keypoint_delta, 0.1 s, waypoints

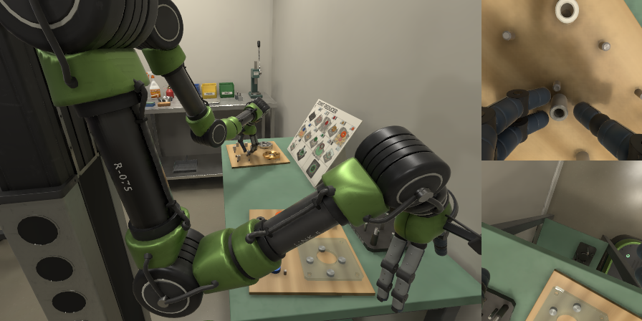R 279 344 307, 17 98 0, -84 15 -51, 126, tips 0 -75 146, 12 74 147, -12 74 147. L 23 479 1201, 0 100 0, -78 0 62, 21, tips 0 19 146, 12 -18 147, -12 -18 146. Base. Camera 515, -1 41 91, 100 3 0

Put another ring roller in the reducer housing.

R501500499497501503499500499t500500500i500500500m500500500 L500500500510500492490500507t500493500i500506499m500505500 B500500500
